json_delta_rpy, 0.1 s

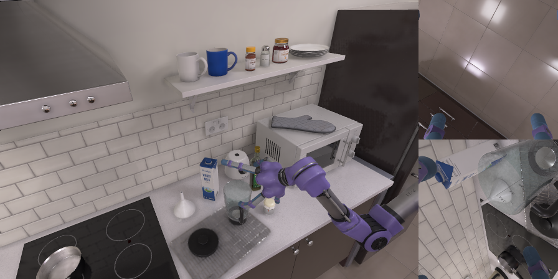R 710 -350 1190, 50 -58 -64, 46 81 -37, 159, tips 0 -89 179, 143 0 161, 0 90 179, -146 0 157. L 468 408 1262, 43 5 -90, 13 -99 1, 195, tips 0 110 179, 110 0 179, 0 -110 179, -110 0 179. Camera 849 305 1816, 1 -85 -53, -100 3 -7

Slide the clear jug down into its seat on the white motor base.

{"right": {"position": {"x": 0.9, "y": -0.6, "z": -3.9}, "rotation": {"roll": 0.9, "pitch": -1.7, "yaw": -1.5}, "grip": 0.78, "middle": {"middle_x": 0.0, "middle_y": -1.5, "middle_z": 0.0}}}
